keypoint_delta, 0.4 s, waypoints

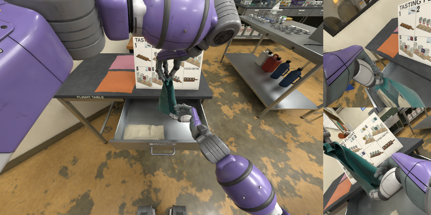R 59 396 309, -81 31 49, 52 0 86, 34, tips 15 22 125, 21 71 125, 4 71 125, -13 72 121. L 19 242 368, -12 99 6, 90 14 -42, 0, tips 15 -36 125, 22 -49 125, 3 -47 126, -12 -47 122. Base. Head 0 50. Camera 1330, 0 77 64, 100 0 0

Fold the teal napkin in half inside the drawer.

R497501502502501503497501496t500500500i501500501m500499500 L500500500499500500499500500t501486496i499508497m501503498r500499500 B500500500
